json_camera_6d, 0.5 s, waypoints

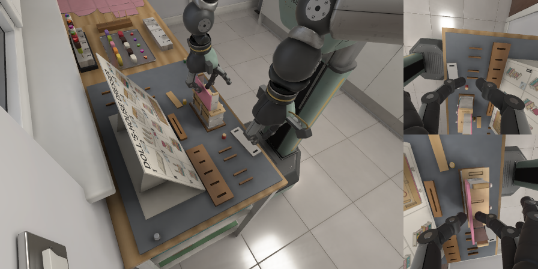R 5 -158 740, 5 54 84, 89 -41 20, 13, tips 0 -16 145, 23 85 142, 0 14 146, -23 84 142. L 151 7 572, -5 58 81, -89 35 -30, 16, tips 0 17 145, 23 -102 129, 0 -16 147, -23 -103 129. Base. Camera 1471, 5 -58 -81
{"right": {"position": [0.005, -0.158, 0.740], "rotation": [-0.456, -0.737, 0.498, 0.888, -0.412, 0.204], "gripper": 0.013, "thumb": [0.000, -0.016, 0.145], "index": [0.023, 0.085, 0.142], "middle": [0.000, 0.014, 0.146], "ring": [-0.023, 0.084, 0.142]}, "left": {"position": [0.151, 0.007, 0.572], "rotation": [0.463, 0.731, -0.502, -0.885, 0.352, -0.304], "gripper": 0.016, "thumb": [0.000, 0.017, 0.145], "index": [0.023, -0.102, 0.129], "middle": [0.000, -0.016, 0.147], "ring": [-0.023, -0.103, 0.129]}, "base": [0.000, 0.000, 0.000]}

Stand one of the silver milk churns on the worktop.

{"right": {"position": [0.005, -0.164, 0.732], "rotation": [-0.456, -0.737, 0.498, 0.888, -0.412, 0.204], "gripper": 0.027, "thumb": [0.000, -0.024, 0.145], "index": [0.023, 0.102, 0.130], "middle": [0.000, 0.022, 0.147], "ring": [-0.023, 0.102, 0.130]}, "left": {"position": [0.151, 0.007, 0.572], "rotation": [0.463, 0.731, -0.502, -0.885, 0.352, -0.304], "gripper": 0.016, "thumb": [0.000, 0.017, 0.145], "index": [0.023, -0.102, 0.129], "middle": [0.000, -0.016, 0.147], "ring": [-0.023, -0.103, 0.129]}, "base": [0.000, 0.000, 0.000]}
